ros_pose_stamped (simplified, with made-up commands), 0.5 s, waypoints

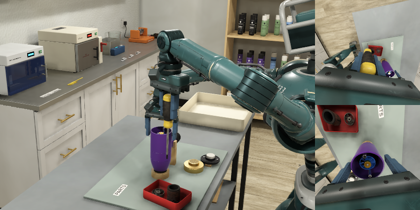R 535 -4 1007, 0 0 -100, 100 -8 0, 96. L 428 298 1215, 0 1 -100, 88 -47 0, 29. Base. Camera 149 1352 1622, 27 -90 -33, -96 -29 2
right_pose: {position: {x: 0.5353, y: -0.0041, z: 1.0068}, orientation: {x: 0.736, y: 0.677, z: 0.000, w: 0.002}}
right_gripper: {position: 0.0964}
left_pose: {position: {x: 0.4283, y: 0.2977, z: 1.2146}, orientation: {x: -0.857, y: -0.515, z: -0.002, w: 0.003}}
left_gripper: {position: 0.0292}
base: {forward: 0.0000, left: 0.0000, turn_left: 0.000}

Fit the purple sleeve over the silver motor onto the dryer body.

right_pose: {position: {x: 0.5353, y: -0.0041, z: 1.0585}, orientation: {x: 0.736, y: 0.677, z: 0.000, w: 0.002}}
left_pose: {position: {x: 0.4282, y: 0.2976, z: 1.2149}, orientation: {x: -0.857, y: -0.515, z: -0.002, w: 0.003}}
left_gripper: {position: 0.0010}
base: {forward: 0.0000, left: 0.0001, turn_left: 0.000}
